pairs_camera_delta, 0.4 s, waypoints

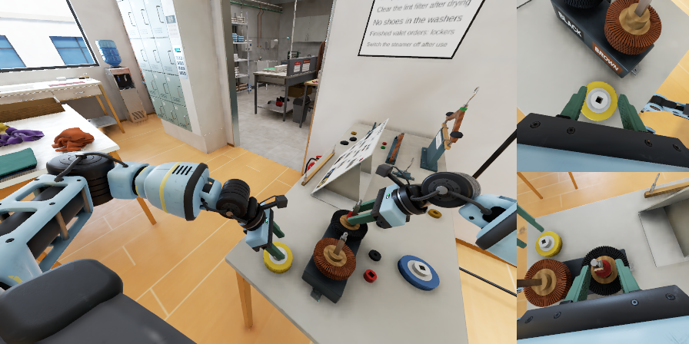R 285 124 503, -45 44 78, 63 -47 62, 44. L 61 207 491, 56 70 44, -11 59 -80, 55. Base. Camera 1322, 0 -80 -60

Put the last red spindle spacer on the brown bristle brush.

R: position x=+45 y=+18 z=-49 rotation rx=-0.5 ry=-1.1 rz=-1.7 grip=+2 | L: position x=+0 y=+0 z=-1
